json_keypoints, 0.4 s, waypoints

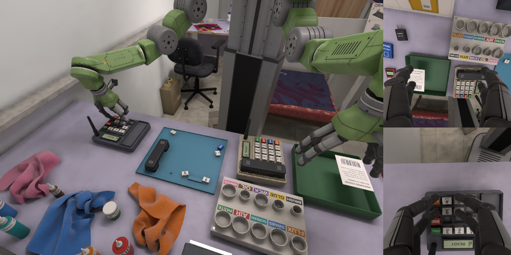R 497 -327 64, -24 -8 -97, -33 94 0, 30, tips 18 -23 147, 18 22 147, -18 23 146, -18 -23 147. L 392 429 217, 0 0 -100, 42 -91 0, 126, tips 18 74 147, 18 -74 147, -18 -74 147, -18 74 147. Base. Camera 804 339 579, -57 -47 -68, -61 79 -3
{"right": {"points": [526.5, -317.4, 179.7, 505.4, -350.8, 63.7, 489.0, -303.9, 63.8], "thumb": [18.2, -23.4, 146.5], "index": [18.4, 22.4, 146.7], "middle": [-18.4, 23.3, 146.5], "ring": [-18.4, -23.4, 146.5]}, "left": {"points": [392.0, 429.2, 337.0, 423.2, 363.1, 217.0, 361.6, 495.6, 217.0], "thumb": [18.4, 74.0, 146.6], "index": [18.4, -74.1, 146.5], "middle": [-18.4, -74.1, 146.5], "ring": [-18.4, 74.1, 146.5]}, "base": [0.0, 0.0, 0.000]}

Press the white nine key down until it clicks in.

{"right": {"points": [524.8, -315.3, 182.8, 502.9, -346.2, 66.1, 486.2, -297.7, 67.7], "thumb": [18.2, -24.1, 146.5], "index": [18.4, 23.7, 146.7], "middle": [-18.4, 24.3, 146.5], "ring": [-18.4, -24.2, 146.5]}, "left": {"points": [391.7, 429.6, 337.0, 423.0, 363.5, 217.1, 361.4, 496.0, 216.9]}, "base": [0.2, -0.1, 0.000]}
